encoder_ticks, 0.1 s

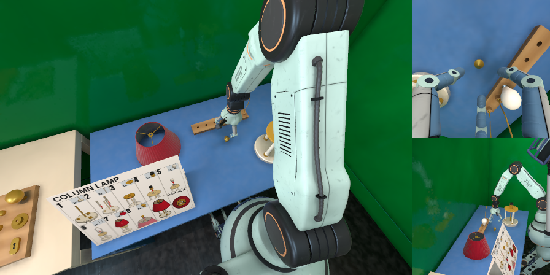R joints 7 32 118 3 22 -8, 411 -52 113, 1 1 -100, 100 -4 1, 69, tips 0 -43 147, 36 21 146, -37 21 146. Torso joints 280. Base. Head -18 61. Camera 34 189 793, 46 -15 -87, -31 -95 0
2129,2415,3386,2087,2302,1956,69,0,-43,147,36,21,146,-37,21,146,280,0,0,2048,1840,2739

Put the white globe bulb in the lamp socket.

2137,2373,3307,2074,2423,1834,70,0,-43,146,37,21,146,-37,22,146,280,0,0,2048,1842,2739
